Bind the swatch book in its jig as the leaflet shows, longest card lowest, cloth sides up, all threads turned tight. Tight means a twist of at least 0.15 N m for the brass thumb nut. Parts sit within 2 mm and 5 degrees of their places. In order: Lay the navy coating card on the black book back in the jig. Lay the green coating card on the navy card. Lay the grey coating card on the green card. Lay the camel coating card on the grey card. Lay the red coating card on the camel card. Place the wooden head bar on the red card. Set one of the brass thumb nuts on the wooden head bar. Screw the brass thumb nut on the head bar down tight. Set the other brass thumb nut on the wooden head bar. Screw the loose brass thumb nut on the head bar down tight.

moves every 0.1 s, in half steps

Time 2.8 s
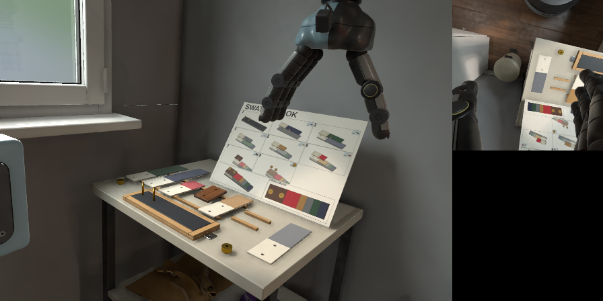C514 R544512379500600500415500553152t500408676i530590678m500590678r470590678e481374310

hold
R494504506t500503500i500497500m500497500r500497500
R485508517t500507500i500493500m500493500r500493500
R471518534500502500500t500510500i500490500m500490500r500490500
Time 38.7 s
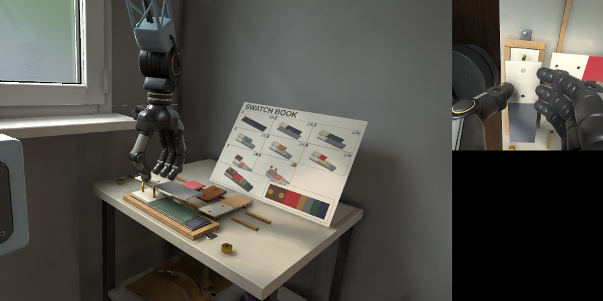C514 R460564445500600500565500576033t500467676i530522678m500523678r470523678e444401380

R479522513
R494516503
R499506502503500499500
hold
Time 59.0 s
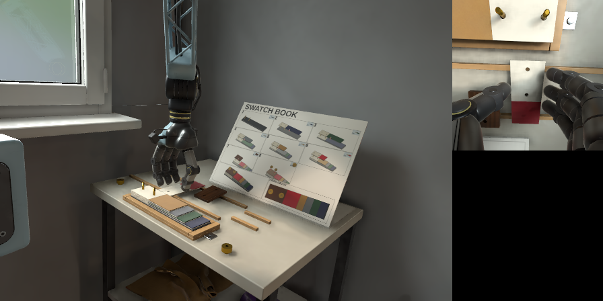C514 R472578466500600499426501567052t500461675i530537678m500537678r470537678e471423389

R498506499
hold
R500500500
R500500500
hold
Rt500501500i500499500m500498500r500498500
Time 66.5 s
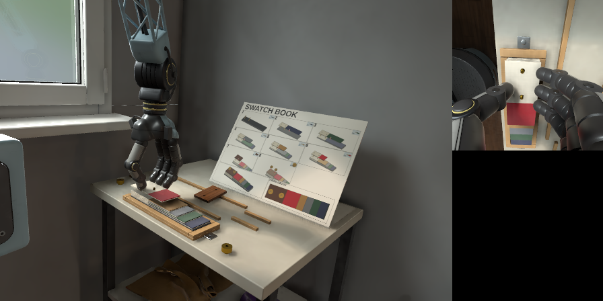C514 R458571446500600500567500575033t500466676i530521678m500521678r470521678e442405385

R500510500
R500500500
hold
hold
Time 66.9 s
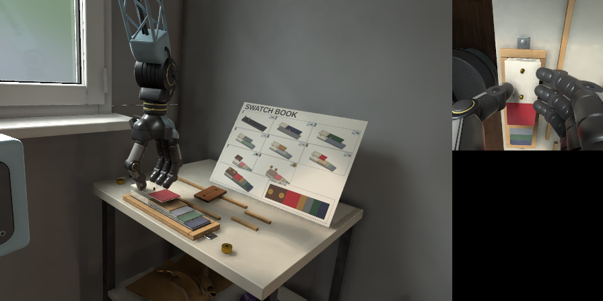C514 R459571446500600500567500575033t500466676i530521678m500521678r470521678e442405385

hold
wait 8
R501502498
hold
R501504498
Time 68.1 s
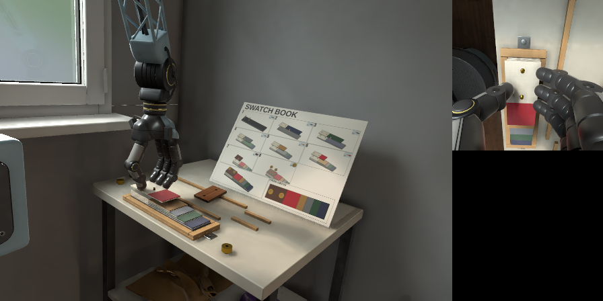C514 R459571446500600500567500575033t500466676i530521678m500521678r470521678e442405385

R502508501
R500510500
R500510500
R500510500
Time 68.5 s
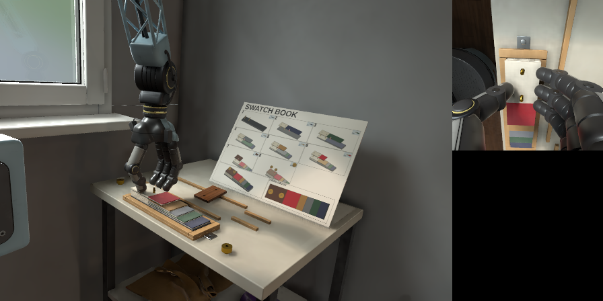C514 R459573446500600499567500575033t500466676i530521678m500521678r470521678e442407386

R500510500
R500510500
R500500500
hold
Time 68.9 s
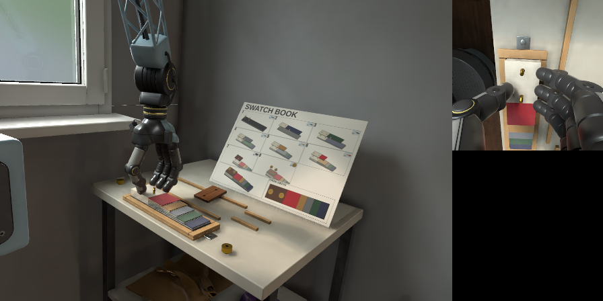C514 R459573446500600499567500575033t500466676i530521678m500521678r470521678e443407386

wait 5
Rt500516495i500495498m500495498r500494498
Rt500505498i500506499m500506499r500505499
Rt500497500i500514500m500514500r500514500
Rt500495500i500515500m500515500r500515500
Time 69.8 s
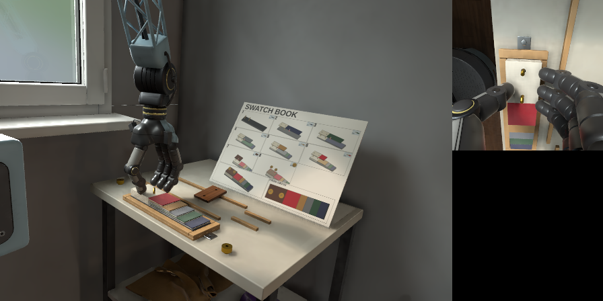C514 R458574446500600499567500575036t500467675i530525678m500526677r470525677e443407386

R502500501500500500500t500493501
Rt500496500
Rm500501500
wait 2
R500484500
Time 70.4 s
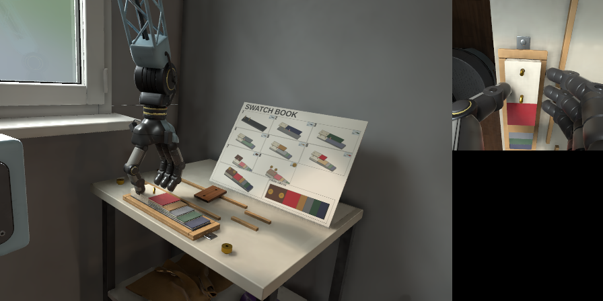C514 R459574446500600499567500575052t500461676i530537678m500537678r470537678e443407386

R503468499500498500500
R515454506500492500500
R528456512498482499500
R537468519498466499500
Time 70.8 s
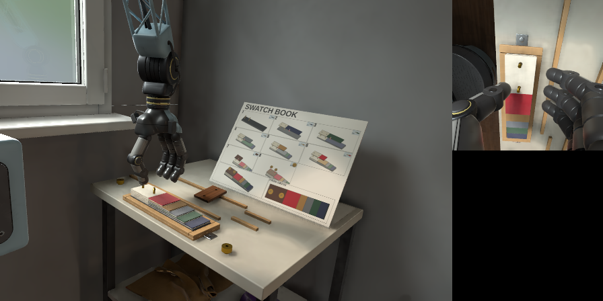C514 R460567447500600500564500577052t500461676i530537678m500536678r470537678e444403382

R538484518498452496500
R542494520498446496500
R540498519498444496500
R542500520499444495500
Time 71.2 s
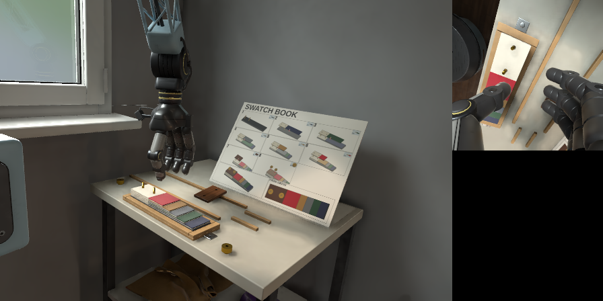C514 R469564451503600498531501595052t500461676i530537678m500536678r470537678e451404382

R541502517499444495500
R540504519500444496500
R543506518500444496500
R540508519503446495500
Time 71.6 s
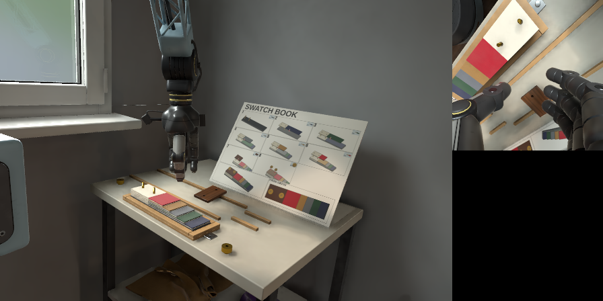C514 R478565455507600500492501600052t500461676i530537678m500536678r470537678e458407382

R538510518503446495500
R539512516503444495500
R541512517503444495500
R541514517503444495500
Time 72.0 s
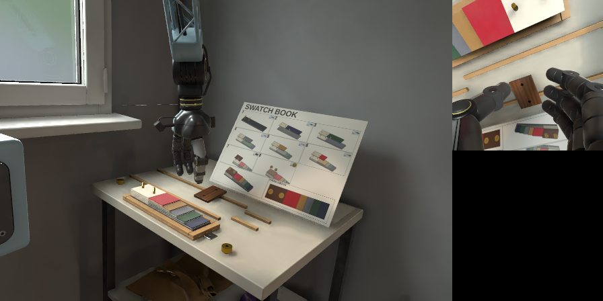C514 R486567459510599505455500589052t500461676i530537678m500536678r470537678e466410382

R537516517503446495500
R533518515504452498500
R528518512504460498500
R521520508503474499500
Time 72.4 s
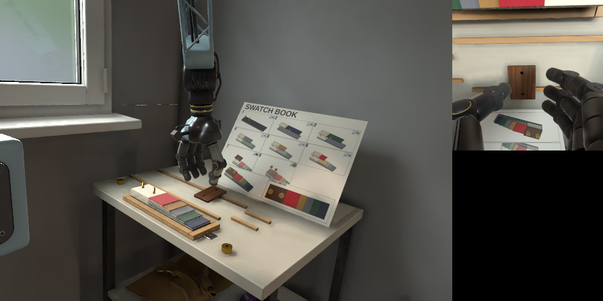C514 R492570462510599510428501569052t500461676i530537678m500536678r470537678e475414381

R515520506503488499500
R507514504
hold
hold
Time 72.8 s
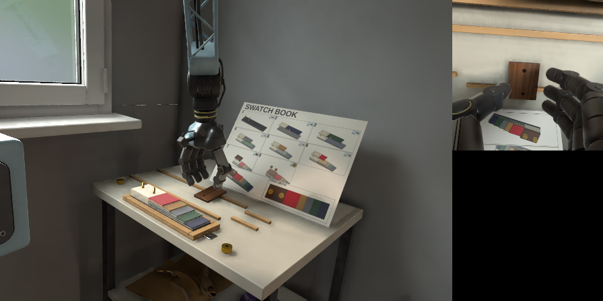C514 R494573463510599511424500565052t500461676i530537678m500536678r470537678e477416382

hold
R501502498
R501506498498502499500
R504510498
